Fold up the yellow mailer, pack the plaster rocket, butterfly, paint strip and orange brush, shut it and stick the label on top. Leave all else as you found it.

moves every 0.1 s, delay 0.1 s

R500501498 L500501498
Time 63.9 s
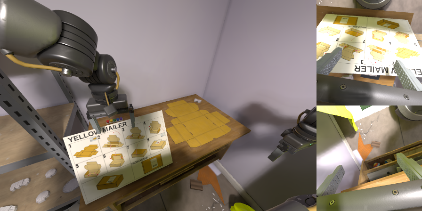C535 R635612313499600500403499474110e652524253 L462576318500600500403500474110e430477261

R501498498 L500498498
R501493498e501498512 L500493498e502498509
R501485498e501489512 L500485499e502489509
R501477498e501483512 L501477498e502483509
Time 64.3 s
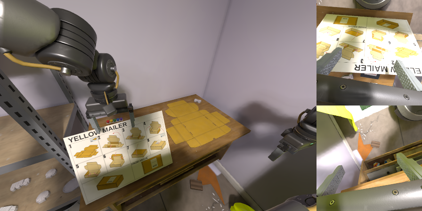C535 R635612313499600500403499474110e652525253 L462575318500600500403500474110e430478261

R500473498e500481512 L501473498e502481507
R500475498e500482512 L500475498e501482507
R500477498e500482512 L500477498e502483508
R501479498e501484513 L500479498e501484509
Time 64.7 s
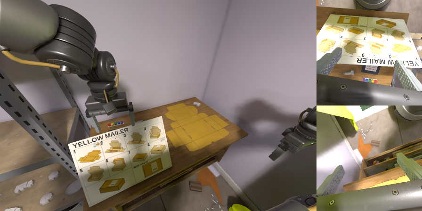C535 R635611313499600500403499474110e651525253 L462574318500600500403500474110e430478260

R501480498e501485513 L501480499e502484510
R501481498e501485514 L500480498e502484510
R500480498e501484514 L500480498e502484510
R500480498e501484514 L500480498e501484510
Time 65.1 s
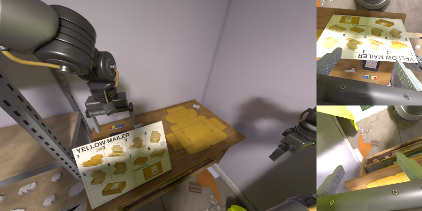C535 R636611313499600500403499474110e651525252 L462574318500600500403500474110e430478260

R500483498e502486514 L500483498e501485512
R501490498e502492515 L500490498e502491513
hold
L501501499
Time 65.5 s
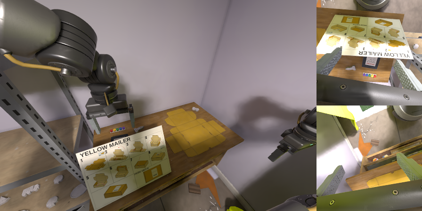C535 R635612313499600500403499474110e652525253 L462576318500600500403500474110e430477261

hold
hold
hold
R500485497500500500460e494488511 L488502492500478500460e477512513
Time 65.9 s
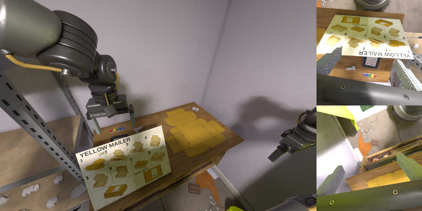C535 R635612313499600500403499474110e652524253 L462576318500600500403500474110e430477261

R499471497500500500460e486470508 L477503486499456500460e456517515
R494463498500500500460e482464508 L468505482499444499460e450519512
R490462499501500500464e480464509 L466505482499443499460e453519509
R489463500e479466511 L468505482500444499473
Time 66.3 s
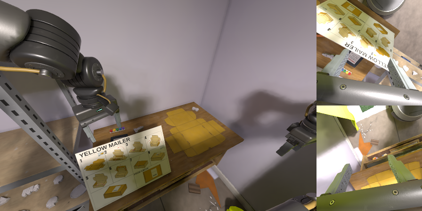C535 R634599312499600500403499474062e646511250 L452577313501600499442500419070e412482262

R490466502500500500500e480470514 L472504482500444499500
R487469506 L473504482500443499500
R483472509 L472504483500443499500
R477476512 L470504484500443499500
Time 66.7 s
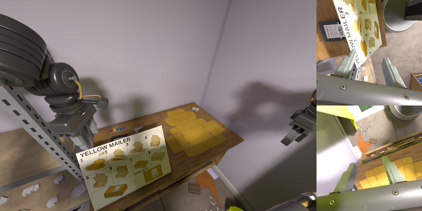C535 R629587315499600500403499474055e640502251 L441578307503600501507500400055e399485259

R472481514 L469504484500443499500e473511490
R470486515 L469504483500443499500e476509488
R472492515 L471504483501444499500e478509487
R483497510 L472504483501444500500e475514490
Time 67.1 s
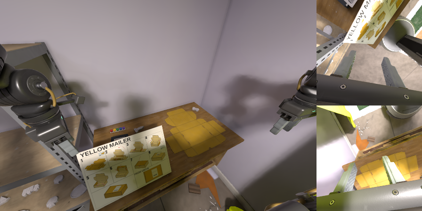C535 R618580321500600500403500474055e636497256 L429580301503600503576500435055e387489252

L471504483501443500500e474519493
L470504483501443500500e477517493
L471504483501446500500e484511492
L482503488501465500500
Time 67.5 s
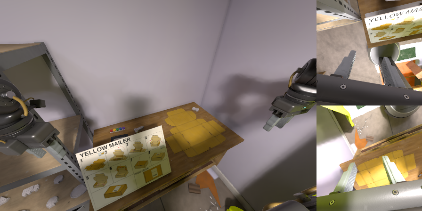C535 R615580323499600500403499474055e634496260 L415582294499600506598500517055e374495242

hold
L501500499500498501500
R502501499 L502500500
hold
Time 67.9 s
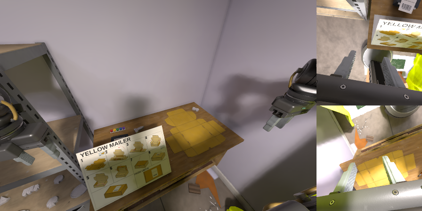C535 R615580323499600500403499474055e634496260 L413582293498600507595500530055e373495241

hold
R500499497
R500499496 L500501496
R501499496 L501501496
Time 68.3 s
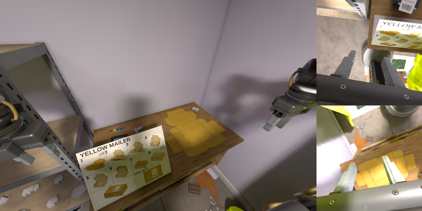C535 R615579323499600500403499474055e634496260 L413582293498600506596500530055e373495241

R502500496
hold
hold
hold
